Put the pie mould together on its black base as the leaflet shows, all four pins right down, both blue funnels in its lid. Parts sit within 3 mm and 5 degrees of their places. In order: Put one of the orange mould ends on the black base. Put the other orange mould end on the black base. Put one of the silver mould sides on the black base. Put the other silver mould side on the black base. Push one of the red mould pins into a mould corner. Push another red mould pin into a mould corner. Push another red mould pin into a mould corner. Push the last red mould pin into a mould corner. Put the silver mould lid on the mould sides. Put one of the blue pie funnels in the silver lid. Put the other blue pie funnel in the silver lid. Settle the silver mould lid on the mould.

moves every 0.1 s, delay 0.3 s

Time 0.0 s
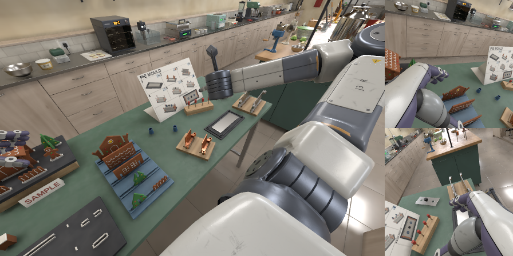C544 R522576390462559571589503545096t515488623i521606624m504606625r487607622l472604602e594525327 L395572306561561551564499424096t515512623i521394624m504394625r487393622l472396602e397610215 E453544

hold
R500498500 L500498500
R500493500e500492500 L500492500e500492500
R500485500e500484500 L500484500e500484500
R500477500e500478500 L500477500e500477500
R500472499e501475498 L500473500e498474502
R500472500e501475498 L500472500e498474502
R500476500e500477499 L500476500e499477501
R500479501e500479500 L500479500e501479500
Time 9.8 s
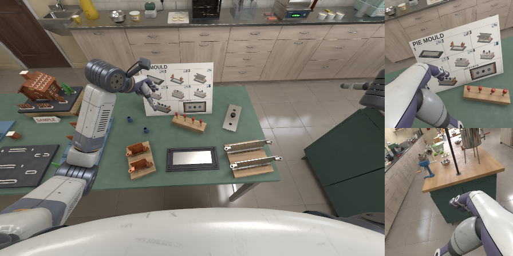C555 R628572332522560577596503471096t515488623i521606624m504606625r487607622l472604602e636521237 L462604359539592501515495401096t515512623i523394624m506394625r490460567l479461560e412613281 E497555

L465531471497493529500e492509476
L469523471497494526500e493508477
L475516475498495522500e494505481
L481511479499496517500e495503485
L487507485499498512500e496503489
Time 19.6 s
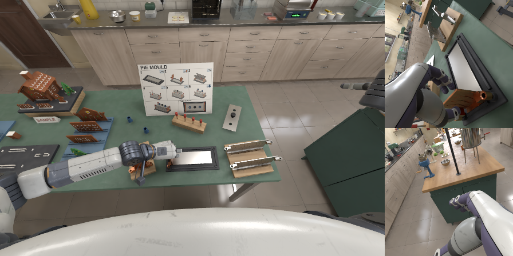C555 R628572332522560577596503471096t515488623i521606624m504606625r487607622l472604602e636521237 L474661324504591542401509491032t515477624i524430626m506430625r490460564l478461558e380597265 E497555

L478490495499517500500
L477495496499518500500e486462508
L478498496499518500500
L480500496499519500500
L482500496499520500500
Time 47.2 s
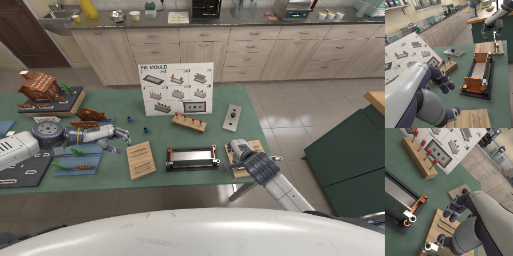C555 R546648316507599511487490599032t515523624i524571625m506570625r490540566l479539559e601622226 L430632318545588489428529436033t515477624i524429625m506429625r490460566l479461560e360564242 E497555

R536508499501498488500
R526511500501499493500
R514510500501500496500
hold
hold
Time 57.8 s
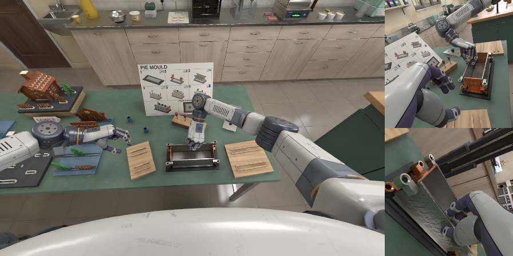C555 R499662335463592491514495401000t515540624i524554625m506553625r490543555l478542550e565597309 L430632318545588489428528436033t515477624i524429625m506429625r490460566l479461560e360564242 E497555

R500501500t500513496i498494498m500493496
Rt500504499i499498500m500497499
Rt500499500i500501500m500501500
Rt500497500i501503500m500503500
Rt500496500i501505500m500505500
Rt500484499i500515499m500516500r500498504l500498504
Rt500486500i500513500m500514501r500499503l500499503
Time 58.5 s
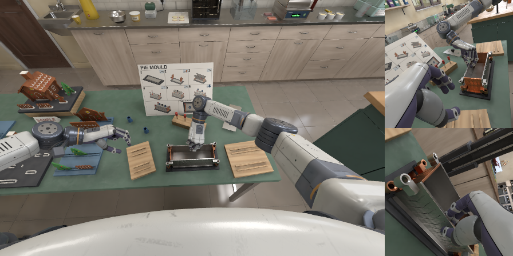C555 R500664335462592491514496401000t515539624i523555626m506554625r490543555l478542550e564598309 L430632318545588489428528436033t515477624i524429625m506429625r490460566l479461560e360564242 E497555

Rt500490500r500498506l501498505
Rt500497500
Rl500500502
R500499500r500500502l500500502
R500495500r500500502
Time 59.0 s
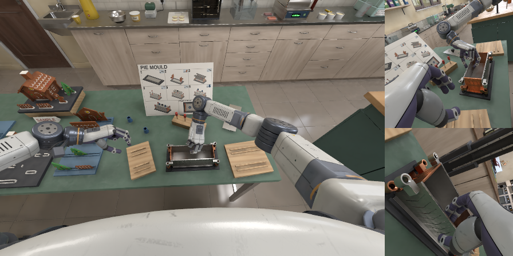C555 R500665335462592491514496401031t515524624i524570625m506570625r490541559l478540554e564598309 L430632318545588489428528436033t515477624i524429625m506429625r490460566l479461560e360564242 E497555

R501488500r500500502
R500480500i499500500r500500502l500500502
R500474501r500500502e511490504
R502471506e508487507
R504473512l501500501e504486507
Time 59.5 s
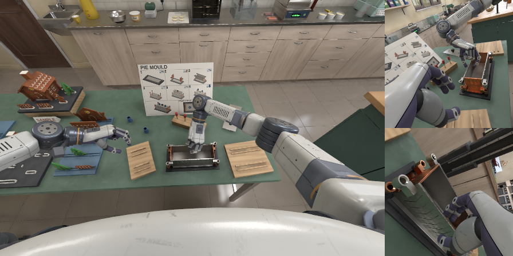C555 R500662335462592491514496401032t515523624i524570625m506570626r490541564l478539558e565597309 L430632318545588489428528436033t515477624i524429625m506429625r490460566l479461560e360564242 E497555

R505482517e498488506
R505492518
R504499512
hold
hold
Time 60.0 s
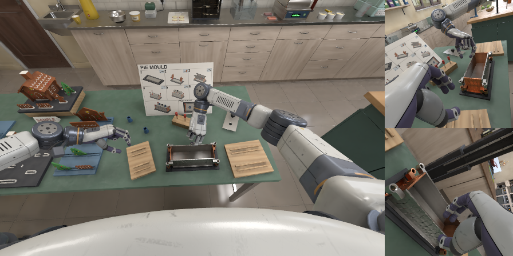C555 R501650339462592491514496401032t515523624i523570625m506570626r490541566l479539560e568591312 L430632318545588489428528436033t515477624i524429625m506429625r490460566l479461560e360564242 E497555

hold
Rt500499501i500502501m500499499
R500500500t500492502i499510502m500491494
Rt500480502i496523502m499478478
Rt501471499i494528498m500475460
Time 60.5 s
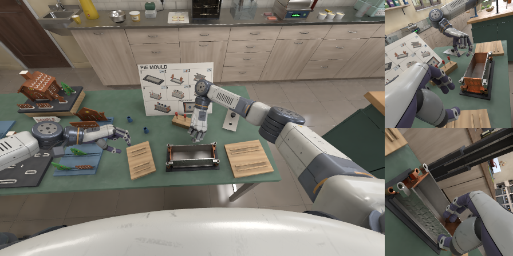C555 R502649342462592491514496401032t515523624i523570625m506570626r490541566l479539560e566590313 L430632318545588489428528436033t515477624i524429625m506429625r490460566l479461560e360564242 E497555

Rt500473497i494523496m502484461
Ri495512496
Rt500493498m500499491
Rm500501495
hold
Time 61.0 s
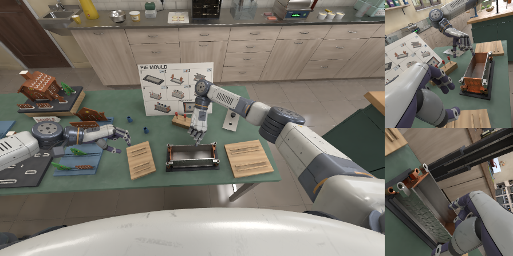C555 R502649342462592491514496401061t515495625i518599626m506543586r490541566l479539560e566590313 L430632318545588489428528436033t515477624i524429625m506429625r490460566l479461560e360564242 E497555

R502500504500504501500t500516502i500488502
R504501512500510501500i500489502
R507502517501516501500t500514501i500488501
R507502518501518501500t500509499
R507502517501519501500t500509499i500498498
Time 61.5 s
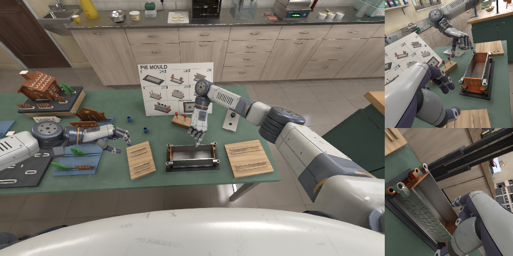C555 R502649343462592491512496401066t515492624i515602625m506544575r490541566l479539560e567590313 L430632318545588489428528436033t515477624i524429625m506429625r490460566l479461560e360564242 E497555

R505501515501518501500t500512500i500495499
R505502514501518501500t500505500i500491499
R504501513501519501500t500503500i500489500
R505501513501519501500t500502500i500495500e517502494
R505501513501518501500i500495500
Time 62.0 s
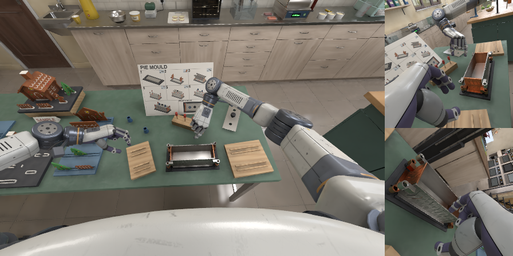C555 R505650351460591503486497401041t515510624i515589626m506544575r490541566l479539560e572592311 L430632318545588489428528436033t515477624i524429625m506429625r490460566l479461560e360564242 E497555

R505502513501518501500t500503500i500496500
R504502513502519501500t500503500i500494500m500500499l500500499
R504501514502519501500t500499500i500499500m500500499l500499500
R505501514501518501500t500501500m500500501l500499500
R504501515501518501500t500500499i500501500m500500501l500500501
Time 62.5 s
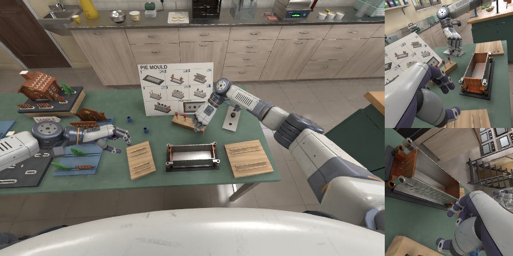C555 R508651359462591518452497412028t515517624i515577625m506544574r490541566l479539560e579593308 L430632318545588489428528436033t515477624i524429625m506429625r490460566l479461560e360564242 E497555

R505502516502519500500t500501500l500501500
R505502516502518500500
R505501517501516500500
R504501513501511500500e504498500
R502501507501506500500
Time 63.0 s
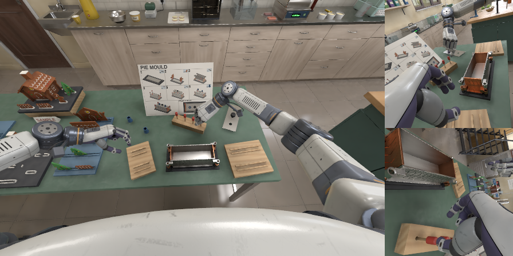C555 R510652367469590532426499433026t515518624i515576625m506544575r490541566l479539560e585596305 L430632318545588489428528436033t515477624i524429625m506429625r490460566l479461560e360564242 E497555

hold
hold
hold
R499506500t500505500i500495500
R499512500
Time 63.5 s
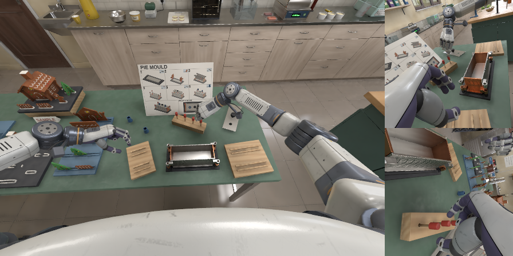C555 R512652373475589538416500446026t515518624i515576625m506544575r490541566l478539560e587595304 L430632318545588489428528436033t515477624i524429625m506429625r490460566l479461560e360564242 E497555

R499516500500499499500t500505500i500495500
R500515500t500504500i500495500
R499512499t500504500i500495500
R500508499t500505500i500494500
R500504500t500505500i500494500
Rt500505500i500494500
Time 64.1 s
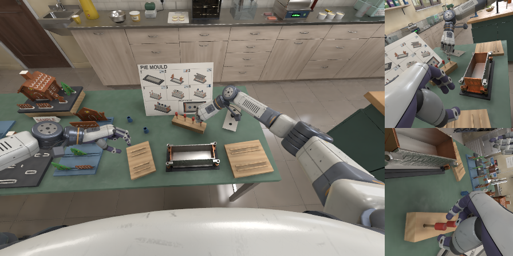C555 R512657373476589538416500445018t515524625i515570626m506544575r490541566l478539560e585597304 L430632318545588489428528436033t515477624i524429625m506429625r490460566l479461560e360564242 E497555

Rt500505500i501494500
Rt500505500i501494500
Rt500505500i501494500
Rt500502499i500497499
Rt501506497i501493497m500500498r500500499l501500499
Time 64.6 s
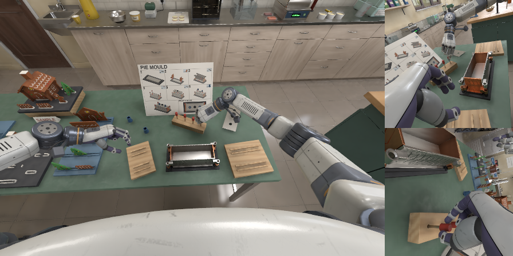C555 R512659372476589538416500445006t515531625i516561626m506544575r490541566l478539560e584598303 L430632318545588489428528436033t515477624i524429625m506429625r490460566l479461560e360564242 E497555

Rt501509497i501491497m500500497r500500497l501500497
Ri501492497m500500497
R500498500m500500497r500500497l501500497
R500492500m500500497r500500497l500500498
R500483500m500500497l500500498
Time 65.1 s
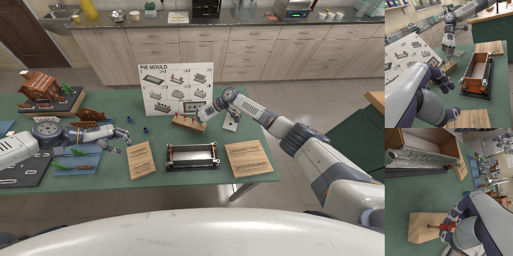C555 R512659372476589538416500445003t515533624i516558625m506544573r490541565l479539558e584598303 L430632318545588489428528436033t515477624i524429625m506429625r490460566l479461560e360564242 E497555

R500472500m500500497r500500497l500500498
R501464497
R504459487500502501500m500500497r500501497l500501498e526485496
R507460476500505501500
R512468463500507501500m500500497r500501498l500501498
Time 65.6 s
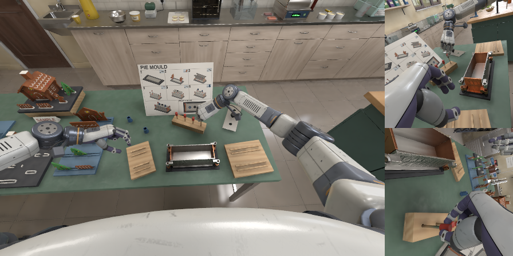C555 R512653372476589538416500445003t515533624i516558625m506544568r490540560l479540555e586596304 L430632318545588489428528436033t515477624i524429625m506429625r490460566l479461560e360564242 E497555

R514480454500508501500
R515489449500509501500m500501497r499501499l500501499
R515493448500509501500
R515497448500509501500
R515499449500509501500
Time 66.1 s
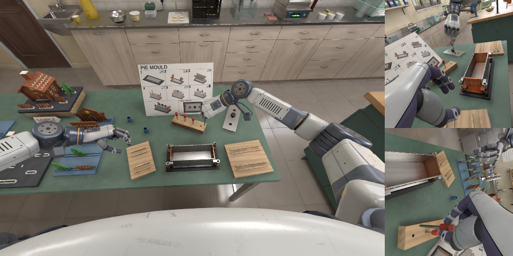C555 R516637359478589541412500453003t515533624i516558625m507544565r490541557l478541552e604591296 L430632318545588489428529436033t515477624i524429625m506429625r490460566l479461560e360564242 E497555

R515501448500509501500e532486465
R515502449500509501500r500501499
R514505452500508500500
R512507460500506500500
R508510471
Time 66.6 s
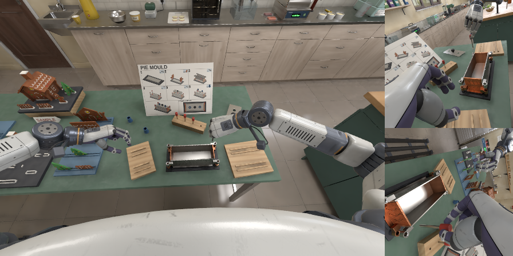C555 R524635336483588544406499467003t515533624i516558625m507545563r490542557l478542551e622587278 L430632318545588489428529436033t515477624i524429625m506429625r490460566l479461560e360565242 E497555

R505511482500502500500
R502509492
R501504498
hold
hold
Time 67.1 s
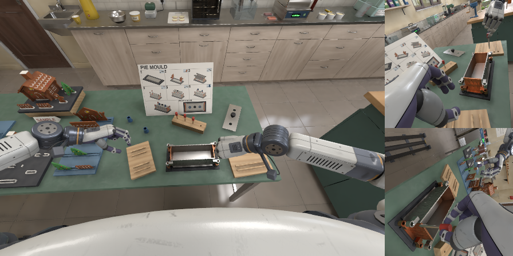C555 R530638315488588546403499477003t515533624i516558625m507545563r490543556l478542551e631582265 L430632318545588489428529436033t515477624i524429625m506429625r490460566l479461560e360564242 E497555

hold
R500502499500500501500
R500505498501500501500
R500507498
R500508500
R500510500
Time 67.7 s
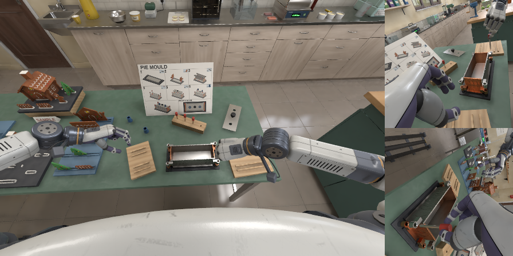C555 R530639315488588546403498477003t515533624i516558625m507545563r490543556l478542551e631582265 L430632318545588489428528436033t515477624i524429625m506429625r490460566l479461560e360564242 E497555

R500512500
R500514500
R500516500
R500519500
R499520500
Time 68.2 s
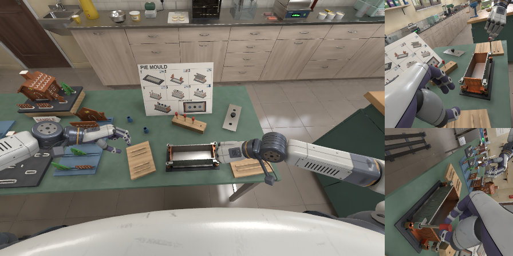C555 R530644314487587547403498477003t515533624i516558625m507545563r490543556l478542551e630583264 L430632318545588489428528436033t515477624i524429625m506429625r490460566l479461560e360564242 E497555

R499520500
R500517500
R500514500
R500511500
R500507500
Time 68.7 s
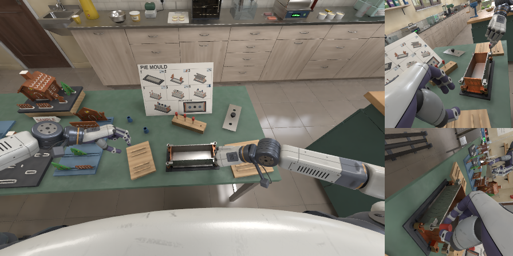C555 R530653314487587547403498477003t515533624i516558625m507545563r490543556l478542551e628587264 L430632318545588489428528436033t515477624i524429625m506429625r490460566l479461560e360564242 E497555

R500505500
hold
hold
hold
Rt500505499i501496499
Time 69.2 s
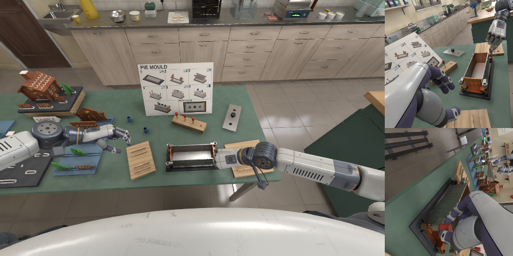C555 R530658314487587547403498477003t515533624i516558625m507545563r490543556l478542551e627590263 L430632318545588489428528436033t515477624i524429625m506429625r490460566l479461560e360564242 E497555

Rt501500500i500499500
Rt500498500i500502500
Rt500496500i499504500
Rt500490500i499512500m500500502r500499502l500499502
Rt500486500i499516500m500497504r500497503l500499504
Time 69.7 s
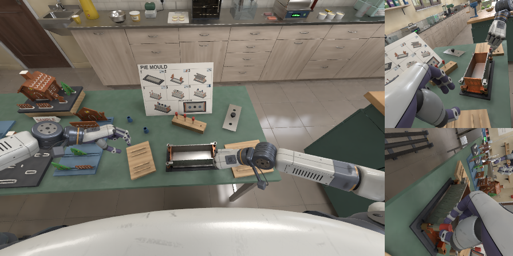C555 R530659314487587547403498477004t515532624i516559626m507545563r490543556l478542551e627590263 L430632318545588489428528436033t515477624i524429625m506429625r490460566l479461560e360564242 E497555

Rt500490500i500512500m500500505r500498506l500499503
Rm500499507r500499504l501498503
Rm500500506r500500503l501499503
Rm500500505r500500502l501499504
Rm500500503r500500502l500500503
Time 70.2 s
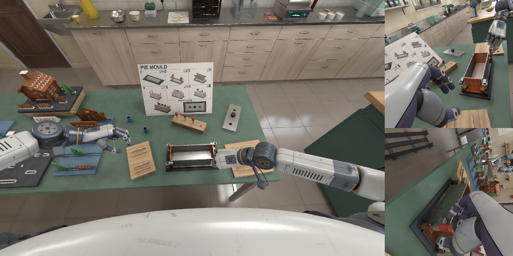C555 R530659314487587547403498477024t515519624i515574626m507543566r490540560l478540555e627590263 L430632318545588489428528436033t515477624i524429625m506429625r490460566l479461560e360564242 E497555

Rr500500502
R500496500r500500502
R500489500r500500502l501500501
R497481506
R492477517
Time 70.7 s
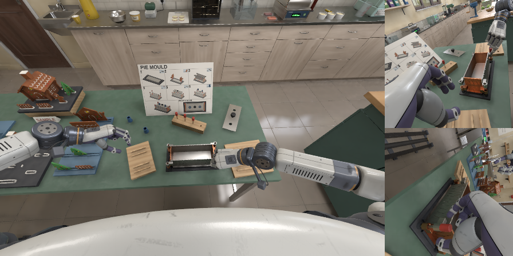C555 R530659314487587547403498477026t515518624i515575626m507543574r490540564l478539559e627590264 L430632318545588489428528436033t515477624i524429625m506429625r490460566l479461560e360564242 E497555

R485481531
R480489545
R476496552499500499500
R475500554
R475502553
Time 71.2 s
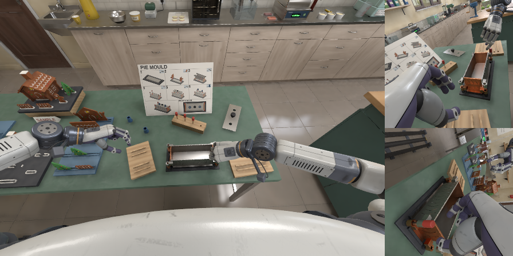C555 R528651319487587547403498477026t515518624i515575626m507543574r490540566l479539560e626589268 L430632318545588489428528436033t515477624i524429625m506429625r490460566l479461560e360564242 E497555

R476503553500500499500
R476503552
R475502553
R476502552
R478502548500500499500
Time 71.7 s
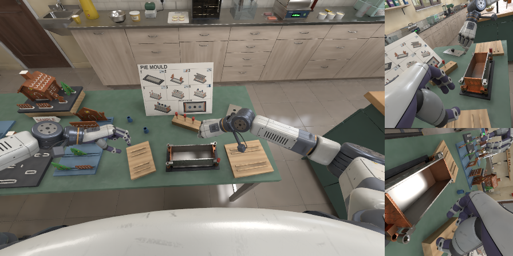C555 R515650347489588546403499477026t515518624i515575626m507543574r490540566l479539560e609596287 L430632318545588489428528436033t515477624i524429625m506429625r490460566l479461560e360564242 E497555

R482503539
R486502529
R492501517
R497499508
hold
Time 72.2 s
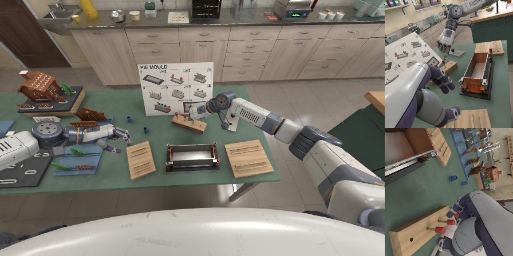C555 R503651372489589545403500477026t515518624i515575626m507543574r490540566l479539560e589598301 L430632318545588489428528436033t515477624i524429625m506429625r490460566l479461560e360564242 E497555

hold
hold
hold
hold
R500506500t500505500i500495500
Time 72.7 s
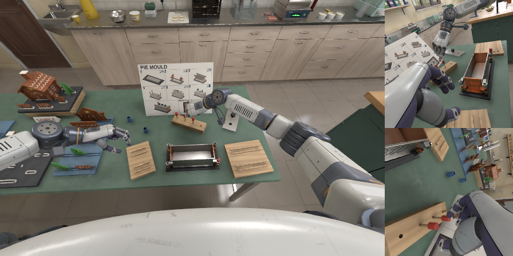C555 R501651376490589545403500477026t515518624i515575626m507543574r490540566l479539560e584597304 L430632318545588489428528436033t515477624i524429625m506429625r490460566l479461560e360564242 E497555

R501512500499501500500
R500516499t500505500i500494500
R500516500t500504500i500494500
R500513500t500504500i500494500
R500509500t500504500i500494500
Rt500505500i500494500
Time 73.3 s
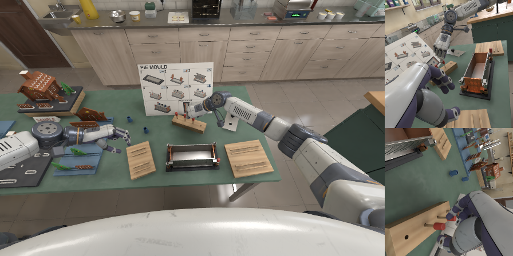C555 R501655376490589545402500478019t515522624i515571626m507543574r490540566l479539560e583599303 L430632318545588489428528436033t515477624i524429625m506429625r490460566l479461560e360564242 E497555

Rt499505500i500494500
Rt500505500i501494500
Rt500505500i501494500
Rt500505500i501494500
Rt500502499i500496499
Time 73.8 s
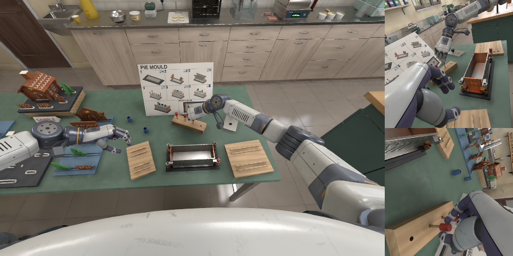C555 R501659376490589545402500478007t515530625i515560626m507543574r490540566l479539560e581600303 L430632318545588489428528436033t515477624i524429625m506429625r490460566l479461560e360564242 E497555

Rt501506498i501493497m500500499r500500499l500500498
R500501500t501509497i501491496m500500497r500500497
Rt501510497l501500497
R500499500t501510497i502491497m500500497r500500497
R500491500m500500497r500500497l501501497e504493503
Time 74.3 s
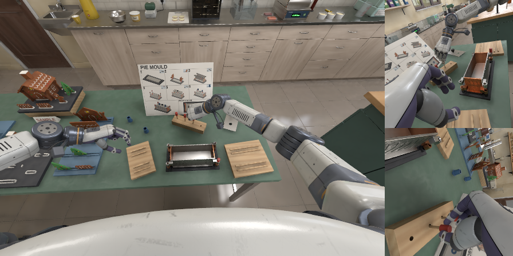C555 R501659376490589545402500478004t515531625i516557626m507543574r490540566l479539559e581600303 L430632318545588489428528436033t515477624i524429625m506429625r490460566l479461560e360564242 E497555

R500481500m500500497r500500497
R498467498500499500500
R495461492500498500500m500500497r500501497l500500498
R485463480500495500500
R474472466499492499500
